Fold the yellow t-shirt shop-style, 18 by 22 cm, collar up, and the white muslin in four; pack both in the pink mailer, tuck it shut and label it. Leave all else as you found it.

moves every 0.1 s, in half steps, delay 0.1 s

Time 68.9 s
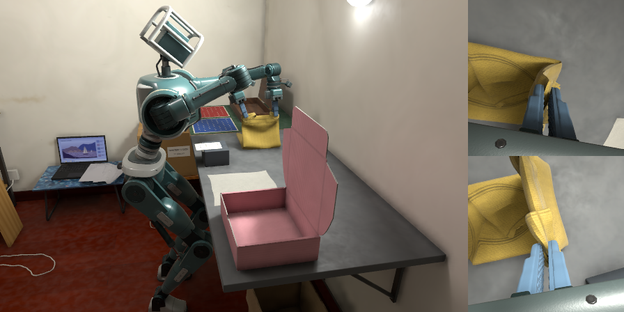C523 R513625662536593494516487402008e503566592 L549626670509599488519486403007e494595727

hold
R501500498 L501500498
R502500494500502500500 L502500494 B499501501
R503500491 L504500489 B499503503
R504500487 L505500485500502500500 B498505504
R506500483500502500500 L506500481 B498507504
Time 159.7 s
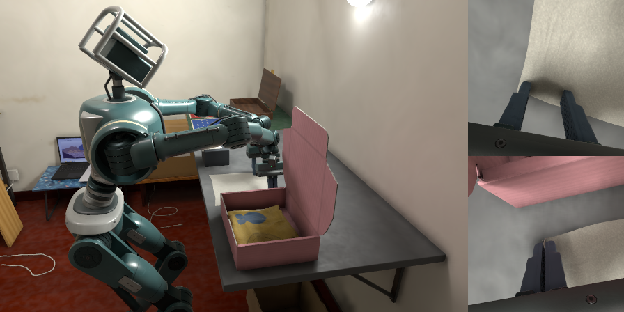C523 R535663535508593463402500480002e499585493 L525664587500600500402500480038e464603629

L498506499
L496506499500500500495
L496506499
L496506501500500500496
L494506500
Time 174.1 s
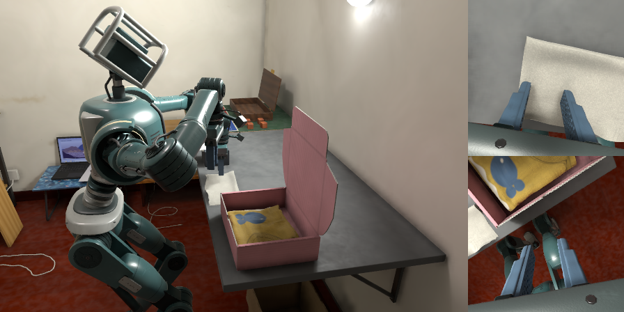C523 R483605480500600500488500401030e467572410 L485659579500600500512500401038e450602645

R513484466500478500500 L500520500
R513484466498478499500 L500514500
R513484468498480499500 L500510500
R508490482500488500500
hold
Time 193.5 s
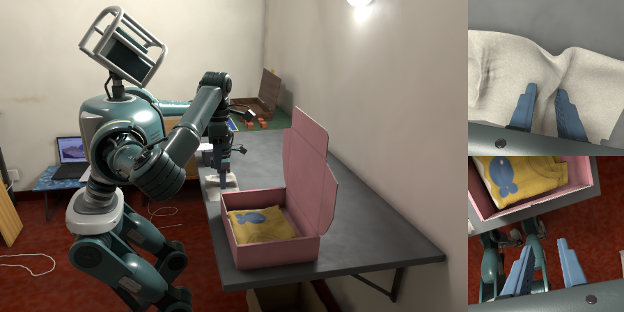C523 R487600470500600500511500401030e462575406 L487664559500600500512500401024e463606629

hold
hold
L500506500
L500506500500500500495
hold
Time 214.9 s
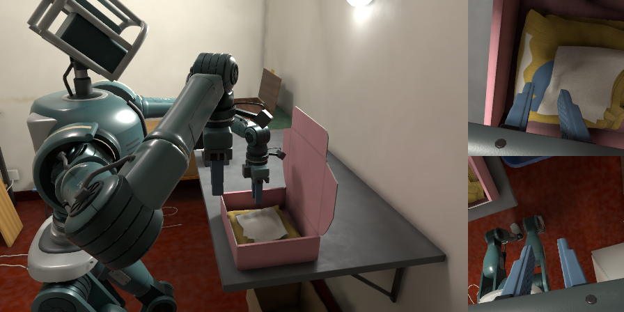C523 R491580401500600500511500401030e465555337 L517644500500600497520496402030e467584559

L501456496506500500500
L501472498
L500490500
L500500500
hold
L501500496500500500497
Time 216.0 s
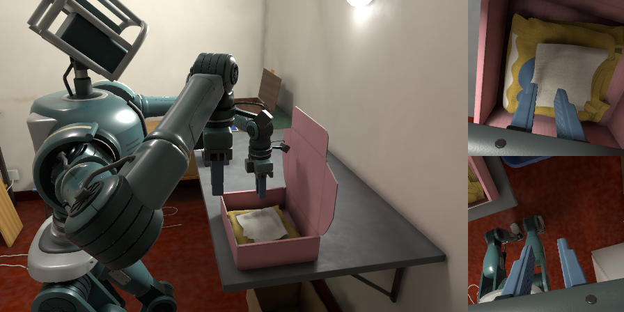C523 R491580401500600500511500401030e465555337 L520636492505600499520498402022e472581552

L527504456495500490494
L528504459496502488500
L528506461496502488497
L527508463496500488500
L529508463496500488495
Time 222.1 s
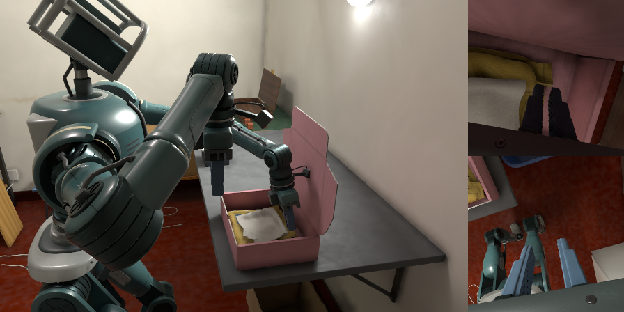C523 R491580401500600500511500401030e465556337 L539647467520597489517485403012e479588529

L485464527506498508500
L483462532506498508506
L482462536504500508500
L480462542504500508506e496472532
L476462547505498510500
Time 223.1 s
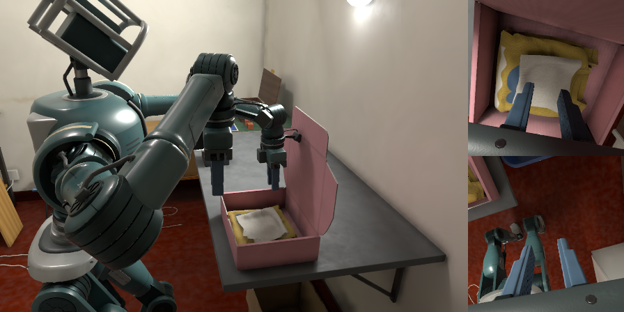C523 R491580401500600500511500401030e465555337 L527625491504600498520497402030e475576546

L480478540
L494494513501500503500
hold
hold
R508502503501504503500 L500496506500506500500
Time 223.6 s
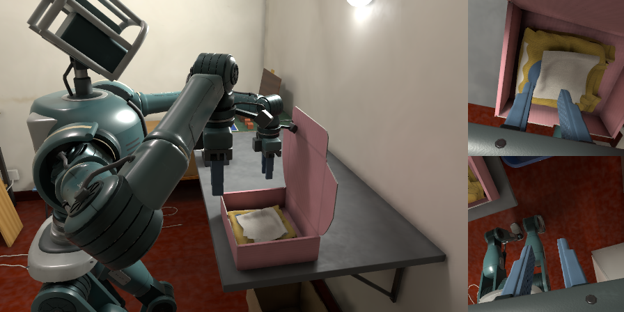C523 R491580401500600500511500401030e465555337 L524621498500600500520500402030e472574552

R517504506503510505500 L498490512500512500500
R525506506504514506500 L497488514500514500500
R527508507506516506500 L497486516500516500500
R530508510508518509500 L497484520500520500500
R534508511508520509500 L497484522502522501500e491486514
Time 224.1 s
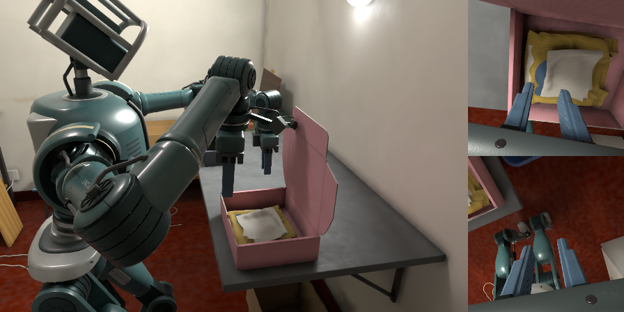C523 R496581402495600505500505400030e467555338 L523618501500600500508500400030e471573554

R538508513507522511500 L496482524502524501500e491482514
R540510513507524511500 L496480524500526500500
R542510514509524511500 L497478527500528500500
R544510515509524511500 L499478529500528500500
R545510517509526511500 L499476529500528500500
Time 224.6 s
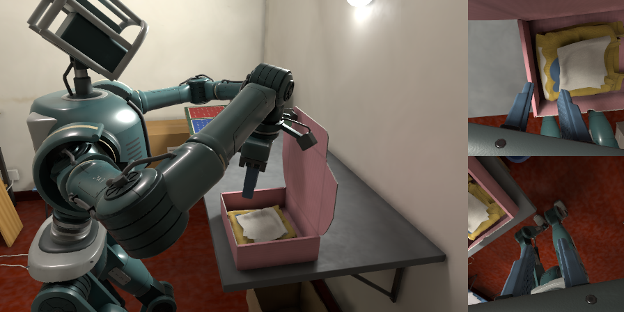C523 R507584406486598515477511403030e472555342 L522613508500600500483500402030e468570558

R547512518511528512500 L501474530500530500500
R549512518511528512500 L503472528500532500500
R550510521511528512500e521496520 L503474528500532500500
R551510523510530514500e522494522 L506474532500532500500
R551510523510530514500 L508472532502532501500
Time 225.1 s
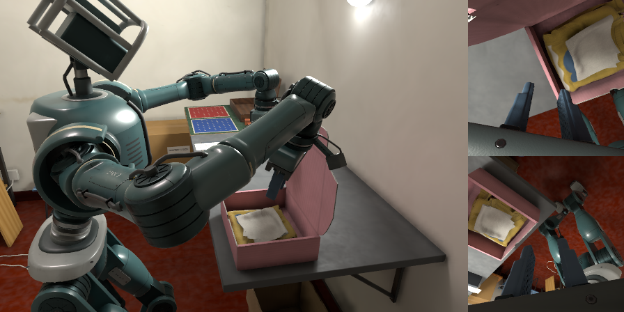C523 R521587412479593529451515414030e479555347 L522606516500600500454500411030e466567562

R552512521511530512500 L509472530502532501500
R552512521511530512500 L511474529500534500500
R551510525510530514500 L514474528500534500500
R550510527510528514500 L516474528500532500500
R549510525511528512500 L519476525500532500500
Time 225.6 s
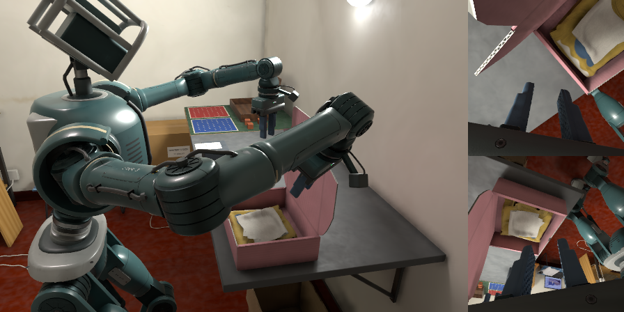C523 R535590418477587544427514434030e486556354 L525598524500600500429500430030e464564563

R549510525511528512500 L522478524502530501500
R546508526509528511500 L525480521503530499500
R544508525509526511500 L525482519501530498500
R542508525509524511500e518502527 L527484515500528500500
R540508524509524511500 L528486511500526500500
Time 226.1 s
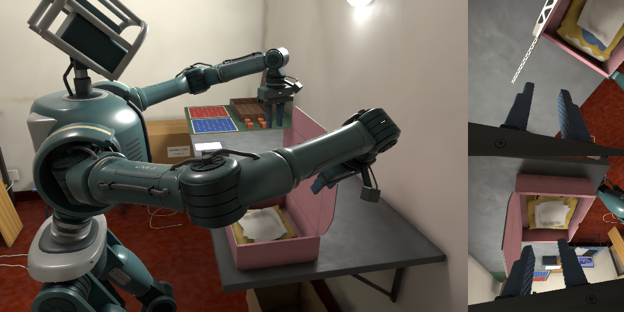C523 R548592425479579558411509456030e492559361 L532592531500600500412500453030e466561560

R539506523508522509500 L528492511500524500500
R535506522508520509500 L527494509502522501500
R529506520506518508500 L525496506503520499500
R528506518506518506500 L524498504501518498500
R525506515506514506500 L520500503500516500500
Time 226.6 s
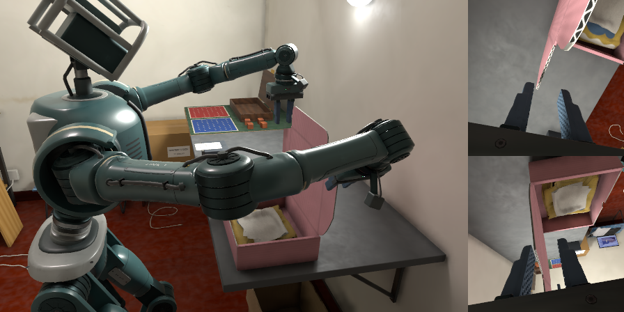C523 R558594432484573566403503474030e496561368 L539590533500600500404500474030e470558553

R519504513504512506500 L515502501500512500500
R510502508 L508502501500508500500
R503500503
hold
hold
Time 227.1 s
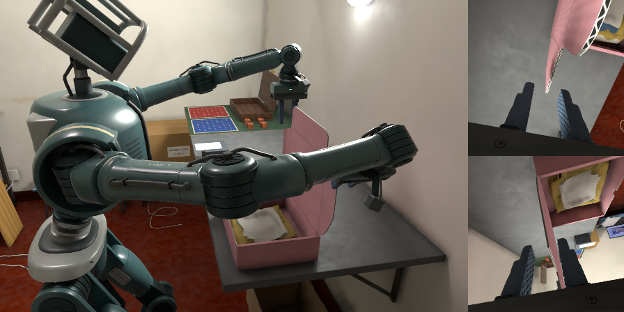C523 R561594434487571569402500481030e498562371 L542590533500600500402500482030e472558549

R498506506 L500508500
R496512511500500500496 L500518500500500500497
R494518517 L498528499
R495522522500500500497 L498532499500498500497e493512515
R494524523 L498536499
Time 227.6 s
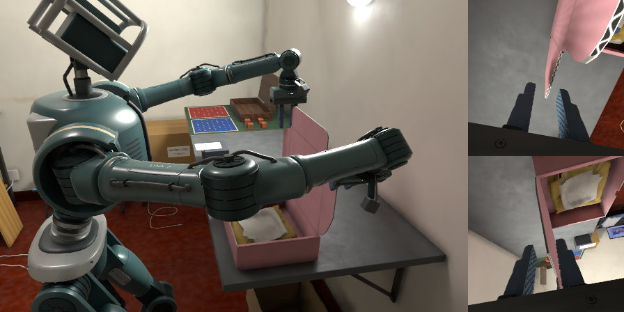C523 R560597437487571569402500481023e498563371 L542595533500600500402500482024e472560550

R494524523500500500497 L498536499500500500497
R494524523 L498536499
R494522523500500500497 L498534499501500498497
R496518520 L498530499
R496514513501500498497 L497522501500500500497
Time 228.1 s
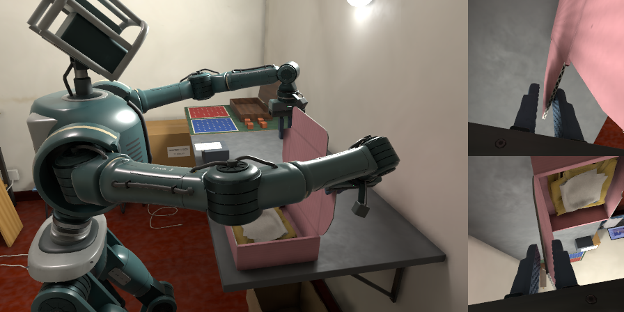C523 R559604443487571569402500481017e499566372 L541605533501600501402501481018e471565554

R498508506
R500502500 L500502500500500500497
hold
R500500500500500500497 L500500500500500500497
hold
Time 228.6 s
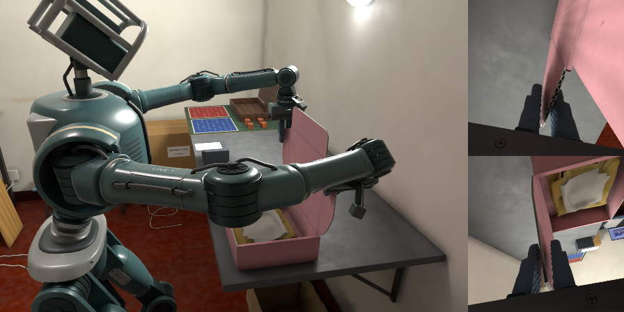C523 R558605445487571570402501481011e499567372 L541607533500600501402500481009e470566554

R500500500500500500497 L500500500500500500497
hold
L500500500500500500497
hold
hold
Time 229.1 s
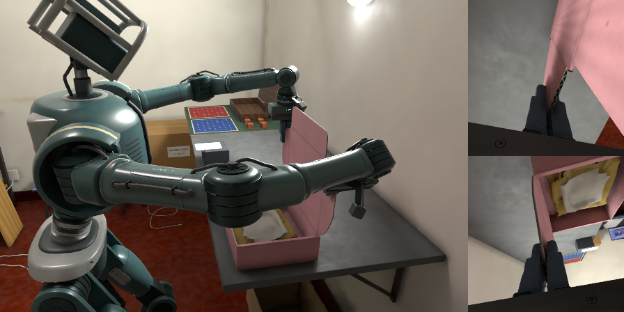C523 R558605445487571570402501481005e499567372 L541607533500600501402500481002e470566554

L500500500498500499507
hold
hold
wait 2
R498500499500504500500 L498500499500496500500
R496500499500510500500 L496500499500490500500
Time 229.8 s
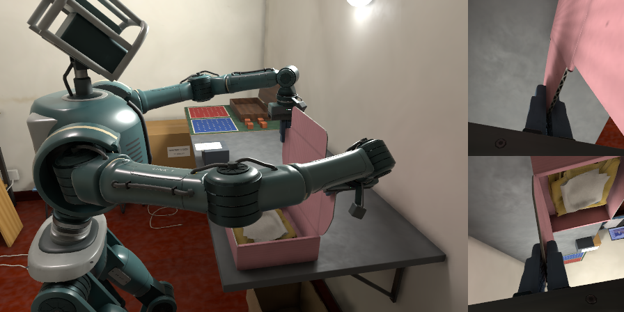C523 R558605445488571570402501482005e499567372 L541607533500600500402500481003e470566554

R496500499500512500500 L494500498498488499500
R496500499500514500500 L494500498498486499500
R496500501500516500500 L494500498498484499500
R494500500500518500500 L492500497500484500500
R494500500500518500500e483486475 L492500497500482500500
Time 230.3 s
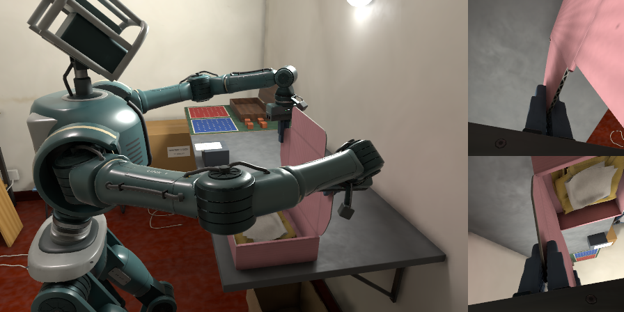C523 R557605444497571571400501495006e496566366 L539607533500600500405501469003e470567556

R494500500500520500500 L491500497500480500500
R491500501500520500500 L491500495500478500500
R491500501500522500500 L491500495500478500500
R491500501500524500500 L489500494499478502500e496494505
R492500504500524500500 L490500492499476502500
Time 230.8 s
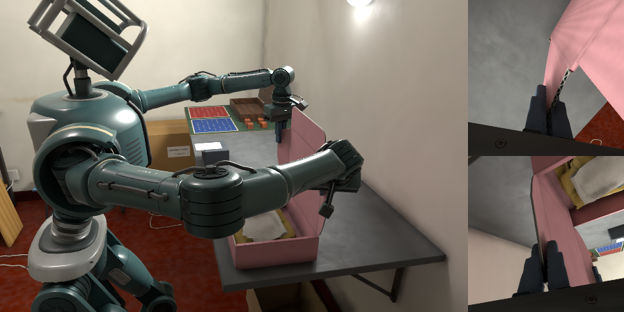C523 R555605444511571570401501515006e492563359 L537607532501600501413501451003e468567558

R492500504500524500500 L490500492500474500500
R492500504500526500500 L491500491498474499500
R492500506500528500500 L491500491498474499500
R492500506500528500500 L491500491500474500500
R492500506500528500500 L491500489500474500500
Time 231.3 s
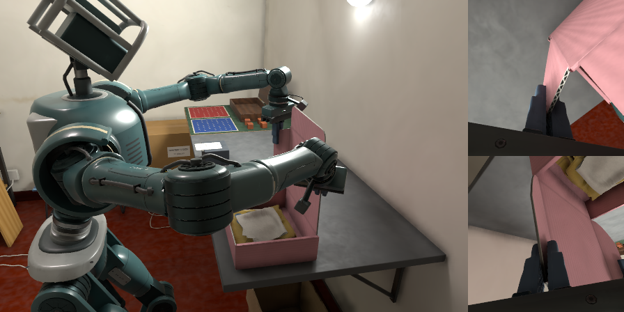C523 R553605445528571565408500539006e487558355 L534607530501600501427501432003e467567560

R492500506500528500500 L492500487499474502500
R492500506500528500500 L492500487499472502500
R494500506498530499500e497472509 L492500487500472500500
R493500508498530499500e501484509 L492500487500474500500
R493500508500528500500e505492510 L492500485500474500500
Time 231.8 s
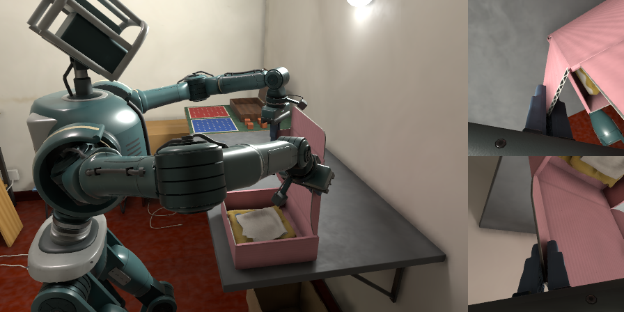C523 R550605446544571555422500562006e485550355 L532607527500600500447501415003e467568561

R495500509500528500500e508494513 L494500485500474500500
R495498509500528500500e509488518 L494500485500474500500
R495498509500528500500 L494498485500474500500
R497498509499528497500 L496498486500474500500
R497498509499528497500 L497500484500474500500e501494496
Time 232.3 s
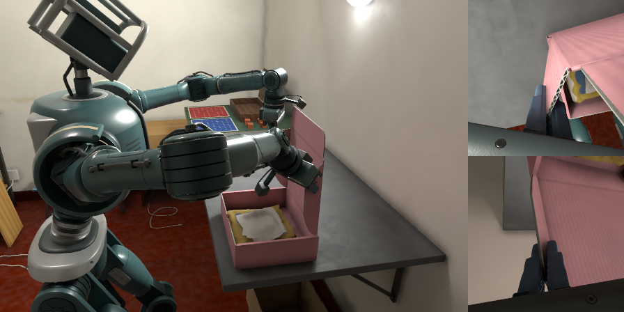C523 R548605448557571542440500580006e487548359 L530607524501600501470501404003e467568561

R497498509500528500500 L497500484500474500500
R497500508500526500500 L499498485500476500500
R497500508498526499500 L499498485500478500500
R497500509498524499500 L498500487500478500500
R499498510500524500500e515486537 L500500487498480499500
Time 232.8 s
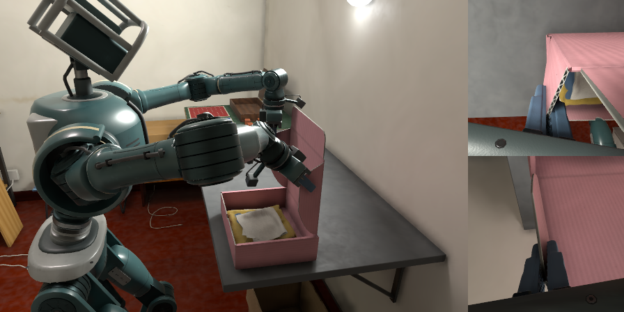C523 R547605450566570527462500593006e490546366 L529607520500600500494501400003e467567559

R499500508500522500500 L500500487500480500500
R500500506498520499500 L502500488500482500500
R500498506498520499500 L501500490500482500500
R500498506498520499500 L501500490500484500500
R502498507501518498500 L501500490500486500500
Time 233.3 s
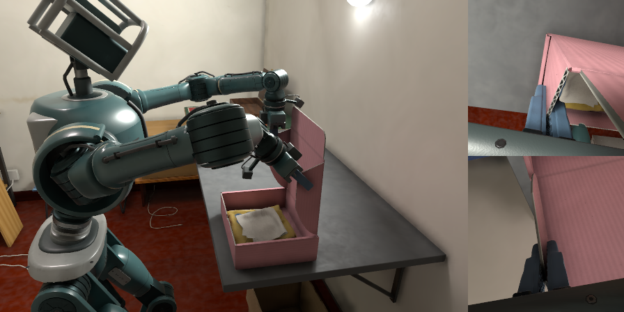C523 R547605452570571514481500598005e494543374 L529607518500600500513500401003e468567558

R502498507500514500500 L501500490500486500500
R501500504498512499500 L501500492500488500500
R499500504498512499500 L500500494500490500500
hold
hold
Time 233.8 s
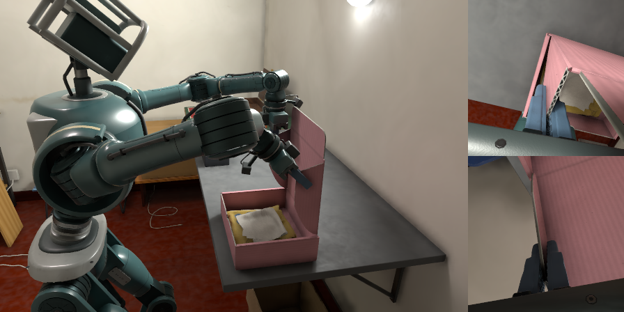C523 R547605453571570505493500600006e496543381 L530607516500600500524500403003e469567557

hold
R502500501500500500529
hold
hold
hold
hold
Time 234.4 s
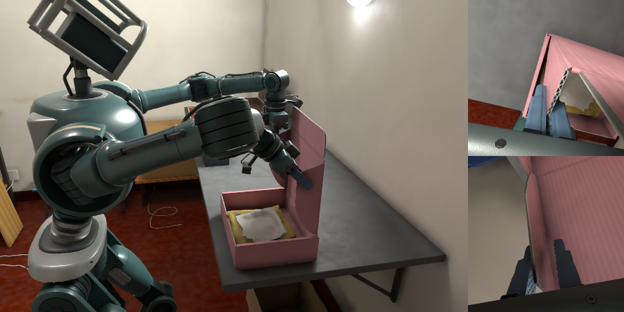C523 R547605453571570505493500600026e496543381 L530607516500600500524500403003e469567557

hold
hold
hold
R491498508
R485496514500496500500
R487496515501492498500
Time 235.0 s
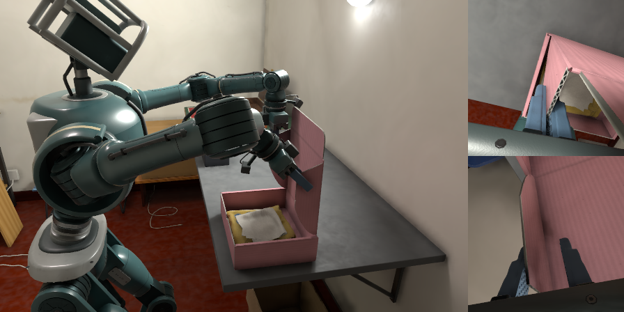C523 R546605454571571505493500600035e496543381 L530607516500600500524500403003e469567557

R493496508501490498500
R494498504501490498500e494494494
R495498503499488497503
R495498503499486497500
R496500501501484498500
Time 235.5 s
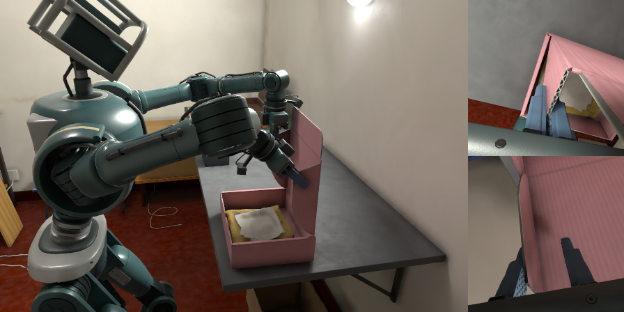C523 R544605456571569512482500598038e495542380 L530607516500600500524500403003e469568557

R496500501501482498500
R496500501501480498500
R496498501501478496500
R494498500501476496500
R494498500503474497500
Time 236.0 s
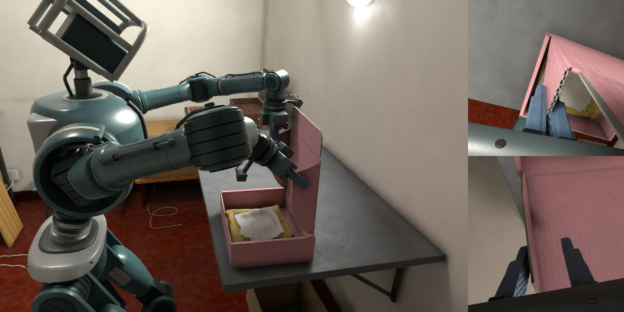C523 R543605456570567526465500594038e493544373 L530607516500600500524500403003e469568557

R494498500503472497500
R494498498501472496500e482506465 L501500498
R494498498501470496503
R494498500503470497500
R494498498503470497500
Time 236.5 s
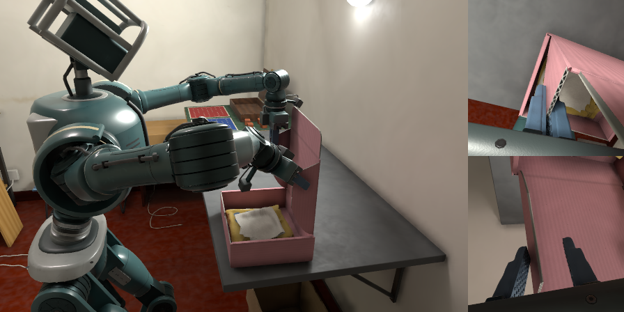C523 R541604455563564544442501582042e489547363 L530607516500600500524500403003e469567557

R494500498503470497500
R494500498506468496500e483520469
R494498498506468496500e485526470
R497498497505470497500e487522475
R496498499505470497500e490520480
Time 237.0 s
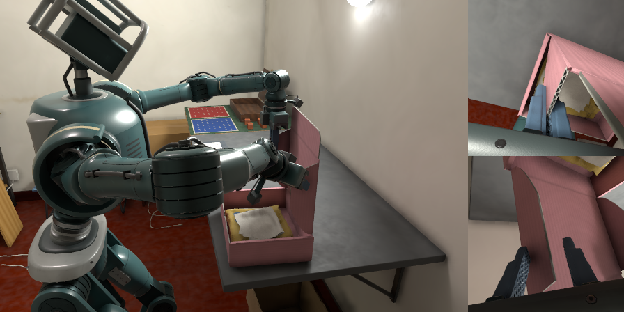C523 R540604454549561562422500562042e484551354 L530607516500600500524500403003e469568557

R496498499505470497500e491522482
R496498499505472497500
R496498499506474496500
R496498499506474496500
R496500499505474497500
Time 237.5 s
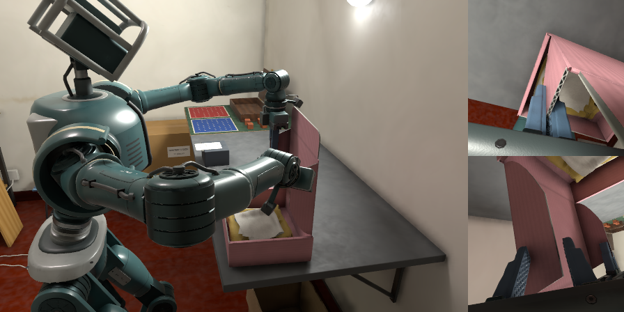C523 R539604453534556576408501540042e482558349 L530607516500600500524500403003e469568557

R494500498507474498500 L499500497501500498500
R492500497508474496500 L495500496501500496500
R489502496506474494500 L492502497502502494500
R486504497507474492500 L491504497501502492500
R484506499508476490500 L487506496501500490500
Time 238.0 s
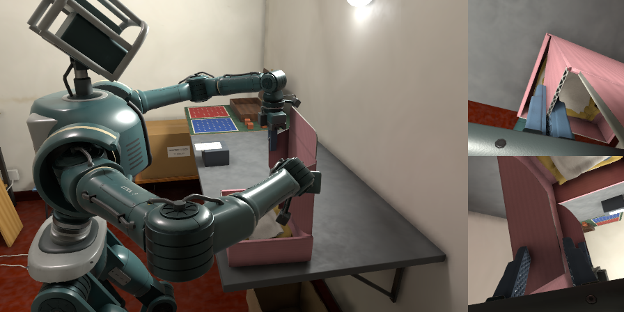C523 R538604451517550585402504518042e482569347 L529607516503600500524500403003e468568558

R482506498508478490500 L487506496502500488500
R480508497508480490500 L487506496504502489500
R480508497508482488500 L485506495504502489500
R480510497508486488500 L485508495503500486500e485498518
R477512499510488489500 L483510494503500486500
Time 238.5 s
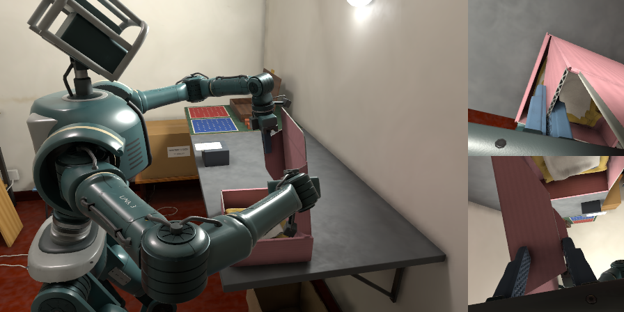C523 R533605450507543590401515501041e480576345 L525609515514599502525499403003e464569564

R475514498511488485500 L481512494505502485500
R475514500512490483500 L479514493506502483500
R473516499512490483500 L479516493504502482500
R473518499511490485500 L479516493504502482500
R483512501508494490500 L487512496
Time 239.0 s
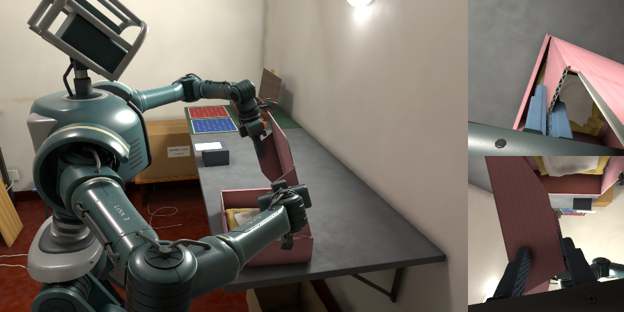C523 R527609448505532595405530495041e475582342 L520613514529596504524497403003e459571570

L495504496503500497500
L499502497503500499500
L501502498
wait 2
R496502505
R496502507
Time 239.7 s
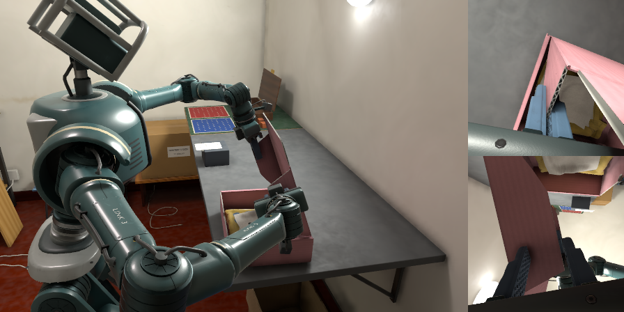C523 R526610448505530595406534495041e474583341 L518613514532595505524497403003e457572571

R493504508500498500500 L499504497
R491506509501498498500 L496506499504502495500
R487508506499498496500 L494508498504502493500
R486512504501498492500 L490512499503502491500
R482516503502496488500 L488516498504504487500
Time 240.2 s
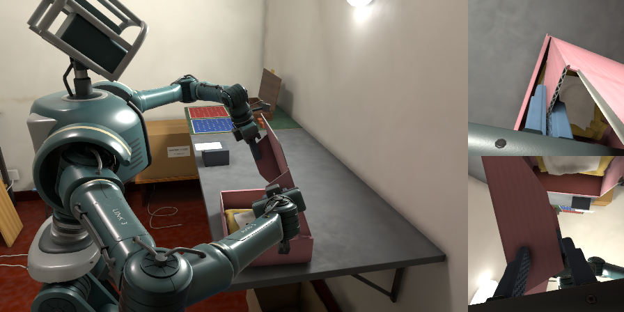C523 R525610449506529595407536495041e473584341 L518614514535593505524497403003e456572572

R478518503501498485500 L485518499505504485500
R480518504501498485500 L484518499505504485500
R480520502501498485500 L484520499506504487500
R480520502501498485500 L486520497506504487500
R480520502501498485500 L486520497504502487500
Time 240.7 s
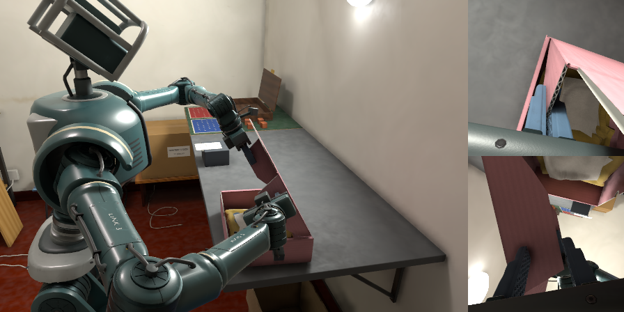C523 R521614448510527596413549495042e470586338 L514618514549587507520497402003e452575576

R482520503500498487500 L486520497504502489500
R482520503500498487500 L488518498506502489500e494506506
R486516504501498492500 L491516497504502493500e497504503
R491512503502498494500 L492512497504502495500e501502498
R492508504 Le503502499
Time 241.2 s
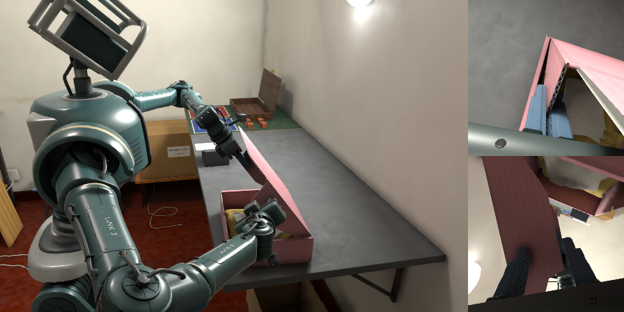C523 R517619448514524596420560496042e466588337 L511622514560580509518497402003e449578578

hold
hold
hold
hold
R492508504499498497500 L497508497503502499500
R489514503500498494500 L494514498504502495500
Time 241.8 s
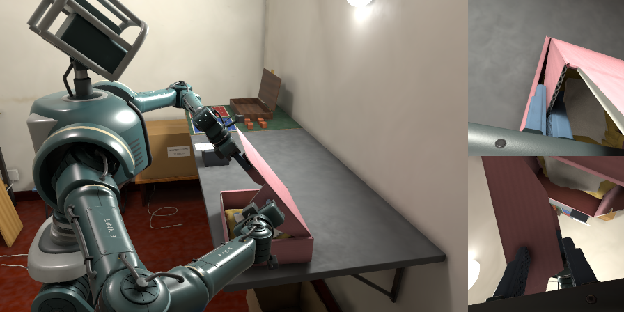C523 R517620448514523596421561497042e466589337 L510623514561579509518497402003e448578578

R487518502501498490500 L492518497503502491500
R487522502500498487500e496508501 L491522497504500489500
R484524503501498485500e496508501 L491522497504500487500
R484524503501498485500e492514499 L490522499504502487500
R486520504500498487500 L492520499504502489500
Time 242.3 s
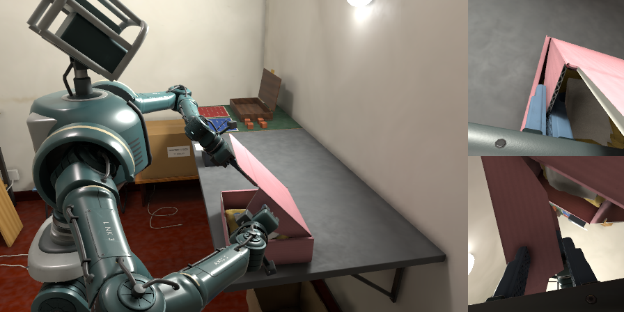C523 R515624448516521596429570497042e464591336 L508627514570571510517497401003e446583579

R489518503501498490500 L492518497505500491500
R491514503501498492500 L494514498504500493500
R492512504500498494500 L497512497503502497500
hold
R494504504 L499504497502500501500
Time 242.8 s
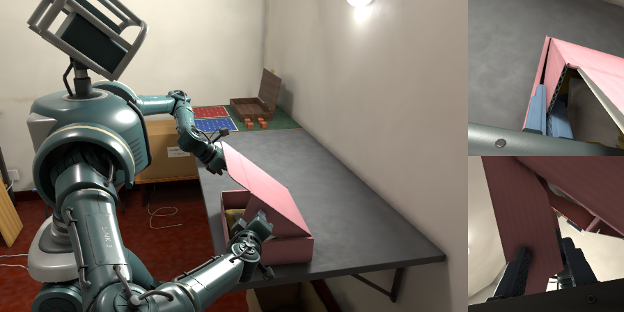C523 R513628447519518597436577498042e461595336 L506631514577563511516498401003e445587580

hold
R494502504500498500500
hold
hold
R494500498501496503500
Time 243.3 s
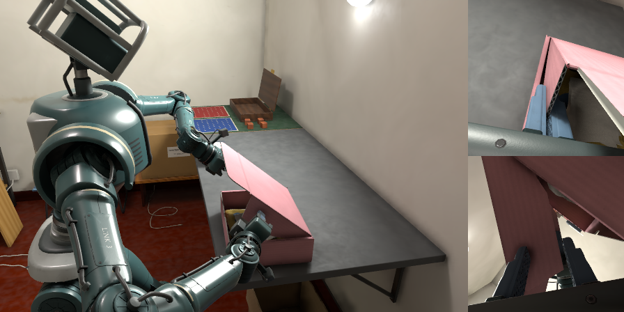C523 R513628447519518597437578498042e461595336 L506631514577563511516498401003e445587579

R494500494501494503512e494504498
R495496490502494501500
R496494488502494501527
R499490489500494500500
R500486494500492500523
